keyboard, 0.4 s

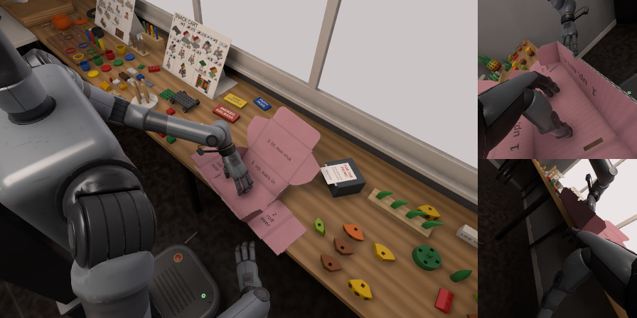R 31 987 283, 20 90 39, -21 -35 91, 96, tips 17 -36 107, 32 129 106, 6 131 107, -21 131 104. L -20 892 580, 1 100 0, -61 1 79, 77, tips 16 0 124, 28 -93 125, 6 -94 125, -17 -93 121. Base. Camera 1710, 0 79 62, 100 0 0

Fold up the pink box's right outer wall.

R> d26 r2 w20 L> x22 thumb 0 -10 0 index 0 7 1 middle 0 5 -1
